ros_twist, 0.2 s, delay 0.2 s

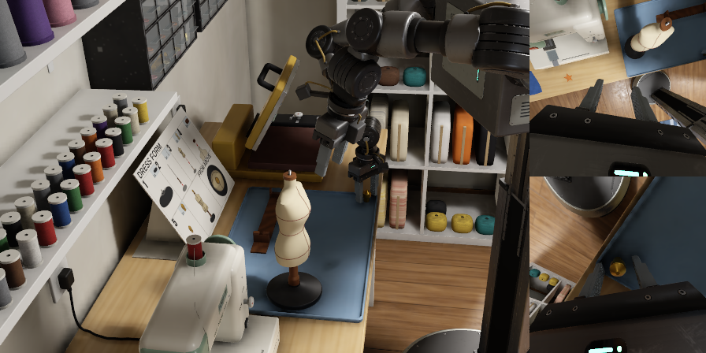R 262 -282 27, 0 0 -100, 90 44 0, 50. L 543 277 474, 17 -19 -97, -76 -65 0, 50. Base. Camera 904 1486 1167, -16 -85 -50, -98 21 -5

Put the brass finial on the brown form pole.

right_twist: {linear: {x: 0.000, y: 0.000, z: 0.000}, angular: {x: 0.00, y: 0.00, z: 0.00}}
right_gripper: {position: 0.010}
left_twist: {linear: {x: 0.000, y: 0.000, z: 0.000}, angular: {x: 0.00, y: 0.00, z: 0.00}}
left_gripper: {position: 0.050}
cmd_vel: {linear: {x: 0.000, y: 0.000}, angular: {z: 0.00}}
